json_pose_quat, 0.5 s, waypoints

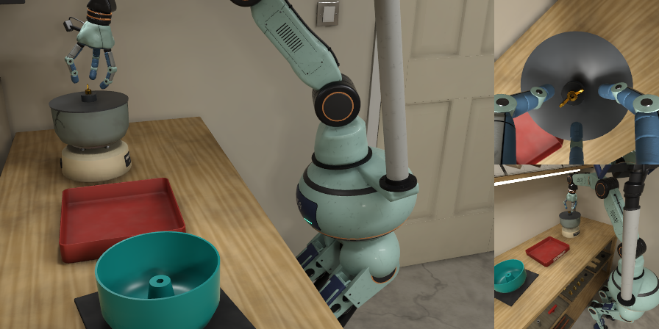R 578 -191 257, 23 -8 -97, -91 -36 -19, 63, tips 0 -40 146, 34 20 147, -34 20 147. Base. Camera 568 1246 585, -26 -89 -38, -96 28 0
{"arm": {"position": [0.578, -0.191, 0.257], "rotation": [0.034, -0.818, 0.563, -0.118], "gripper": 0.063, "thumb": [0.000, -0.040, 0.146], "index": [0.034, 0.020, 0.147], "middle": [-0.034, 0.020, 0.147]}, "base": [0.000, 0.000, 0.000]}

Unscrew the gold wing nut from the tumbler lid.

{"arm": {"position": [0.586, -0.186, 0.236], "rotation": [0.030, -0.709, 0.701, -0.067], "gripper": 0.055, "thumb": [0.000, -0.036, 0.146], "index": [0.030, 0.018, 0.147], "middle": [-0.030, 0.018, 0.147]}}
